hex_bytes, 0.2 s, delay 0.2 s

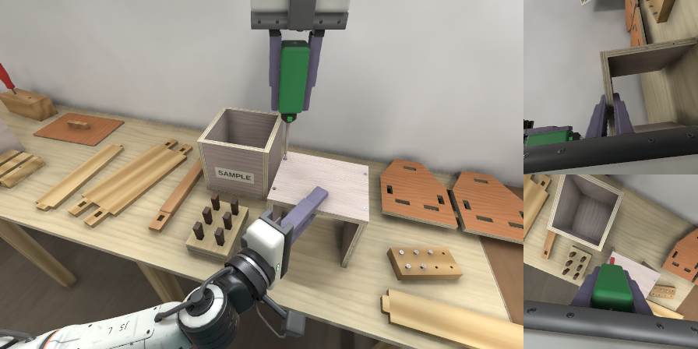R 50 206 409, 0 100 1, 100 0 0, 42. L 103 342 304, 65 0 76, 0 100 0, 12. Base. Head 0 43. Camera 498, 0 68 73, 100 0 0

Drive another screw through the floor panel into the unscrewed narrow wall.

7F5800822800800800C0E800800800800800800FFF800800800800800
